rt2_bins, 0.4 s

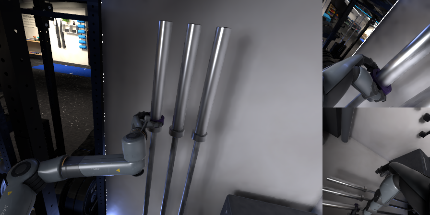R 384 -107 1799, 42 91 -3, 87 -41 -28, 96, tips 17 -13 122, 29 106 123, 6 107 125, -18 107 121. L 642 472 1628, 96 24 -16, 24 -97 0, 76, tips 14 -3 125, 28 -91 125, 6 -99 125, -16 -90 121. Camera 261 -77 1983, 56 73 -40, 82 -57 11

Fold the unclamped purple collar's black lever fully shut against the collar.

0 128 128 128 128 128 128 0 128 128 128 128 128 128 128 128 128 128 128 128 122 128 128 128 128 128 38 127 139 127 128 121 127 129 121 127 128 125 128
